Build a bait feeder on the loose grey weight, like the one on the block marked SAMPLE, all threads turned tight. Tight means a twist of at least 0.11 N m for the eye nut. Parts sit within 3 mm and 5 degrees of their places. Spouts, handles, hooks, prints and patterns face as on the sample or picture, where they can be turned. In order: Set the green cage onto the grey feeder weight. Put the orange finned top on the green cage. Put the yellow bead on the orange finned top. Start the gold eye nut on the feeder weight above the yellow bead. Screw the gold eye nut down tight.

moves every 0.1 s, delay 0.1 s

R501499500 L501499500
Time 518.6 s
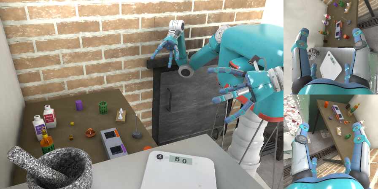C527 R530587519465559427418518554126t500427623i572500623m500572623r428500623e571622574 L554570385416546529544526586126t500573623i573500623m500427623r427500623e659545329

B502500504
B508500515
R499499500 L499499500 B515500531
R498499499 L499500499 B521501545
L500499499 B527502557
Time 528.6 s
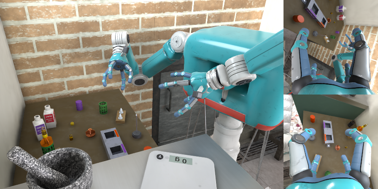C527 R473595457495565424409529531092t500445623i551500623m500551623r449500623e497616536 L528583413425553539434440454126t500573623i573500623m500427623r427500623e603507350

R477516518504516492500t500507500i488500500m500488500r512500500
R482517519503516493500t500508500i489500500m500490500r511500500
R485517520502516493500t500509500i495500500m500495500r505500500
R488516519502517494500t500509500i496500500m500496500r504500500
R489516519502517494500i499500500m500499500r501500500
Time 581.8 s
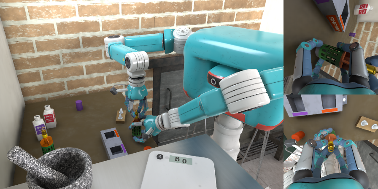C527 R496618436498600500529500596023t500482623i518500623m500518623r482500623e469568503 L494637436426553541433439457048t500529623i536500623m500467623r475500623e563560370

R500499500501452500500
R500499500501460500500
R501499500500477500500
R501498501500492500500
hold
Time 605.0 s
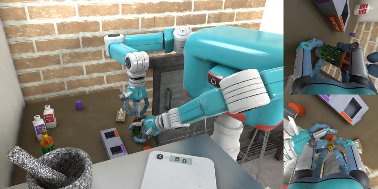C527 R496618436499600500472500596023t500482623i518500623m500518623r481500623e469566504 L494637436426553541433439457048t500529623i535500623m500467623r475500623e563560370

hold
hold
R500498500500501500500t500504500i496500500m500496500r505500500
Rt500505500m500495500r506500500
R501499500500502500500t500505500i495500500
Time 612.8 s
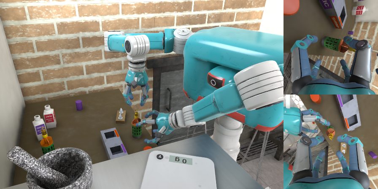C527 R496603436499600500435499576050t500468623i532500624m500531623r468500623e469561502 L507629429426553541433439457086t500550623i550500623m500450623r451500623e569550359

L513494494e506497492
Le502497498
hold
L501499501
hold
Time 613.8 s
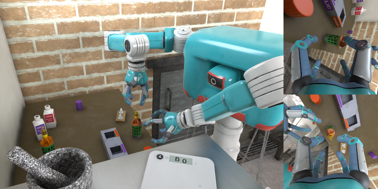C527 R496603436499600500435499576050t500468623i532500624m500531623r468500623e469561502 L512627426426553541433439458086t500550623i550500623m500450623r451500623e570548357

hold
hold
hold
hold
hold
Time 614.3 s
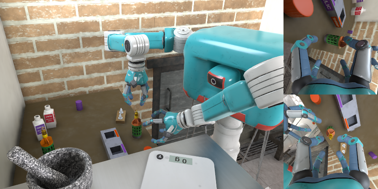C527 R496603436499600500435499576050t500468623i532500624m500531623r468500623e469561502 L512627426426553541433439458086t500550623i550500623m500450623r451500623e570548357

done
